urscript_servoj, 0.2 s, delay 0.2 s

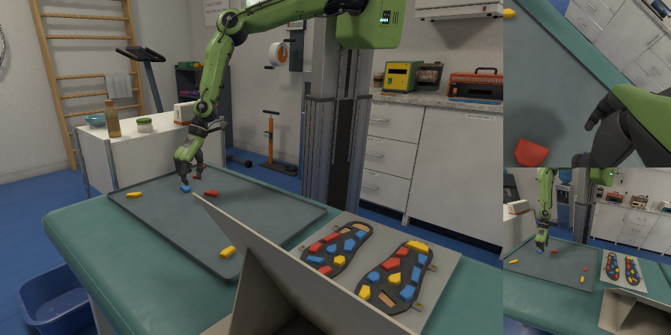R joints -60 66 68 -8 112, 93 -669 65, -11 5 -99, 57 -81 -10, 23, tips 15 20 124, 15 73 125, 6 43 74, -10 40 66. Torso joints 766. Base. Camera 1014 -781 452, -88 30 -36, 33 94 -2
servoj([-1.0526, 1.1521, 1.1893, -0.1368, 1.9614])
rq_move(194)
set_thumb([0.015, 0.020, 0.124])
set_index([0.015, 0.073, 0.125])
set_middle([0.006, 0.043, 0.074])
set_ring([-0.010, 0.040, 0.066])
set_torso([0.766])
set_base([0.000, 0.000, 0.0000])

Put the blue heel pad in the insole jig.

servoj([-1.1103, 1.1107, 1.2302, -0.3658, 2.2696])
rq_move(195)
set_middle([0.006, 0.043, 0.075])
set_base([0.000, 0.000, -0.0001])
